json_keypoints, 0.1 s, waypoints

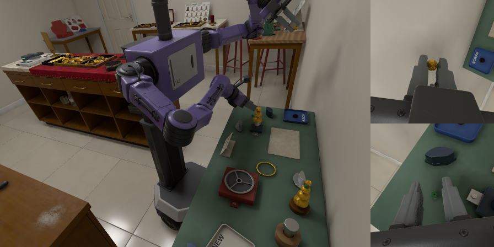R 399 130 66, 49 56 -66, 75 -66 0, 30. L 509 181 399, 78 -11 -62, -62 -21 -75, 16. Base. Camera 662 -667 578, -53 61 -58, 81 58 -13
{"right": {"points": [339.6, 62.2, 145.4, 379.8, 146.4, 66.0, 417.4, 113.4, 65.8]}, "left": {"points": [415.3, 193.9, 472.6, 497.7, 176.7, 385.2, 520.0, 184.3, 412.2]}, "base": [0.0, 0.0, 0.000]}

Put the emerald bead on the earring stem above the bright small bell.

{"right": {"points": [340.7, 65.7, 126.1, 380.6, 150.2, 46.8, 418.3, 117.4, 46.5]}, "left": {"points": [415.7, 193.7, 473.4, 498.1, 176.8, 386.3, 518.9, 183.8, 410.7]}, "base": [0.1, 0.0, 0.000]}
